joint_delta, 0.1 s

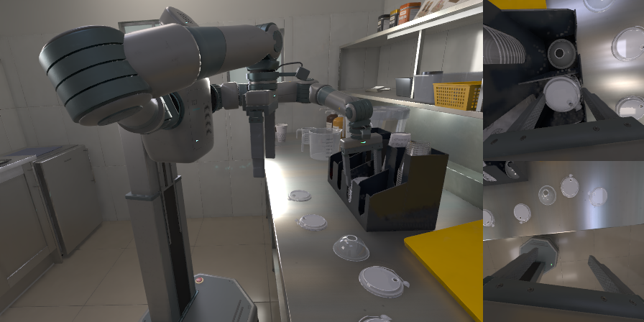R joints 113 63 -90 132 -69 98 -110, 424 -307 303, 0 0 -100, 0 -100 0, 128. L joints 92 21 -101 83 -95 78 -13, 706 96 112, 13 4 -99, -96 -24 -14, 93. Torso joints 756. Base. Camera 543 -890 494, -28 91 -30, 96 27 -6

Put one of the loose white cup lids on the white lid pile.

R500500500499500500500500 L499499500498500500499503 B500500500
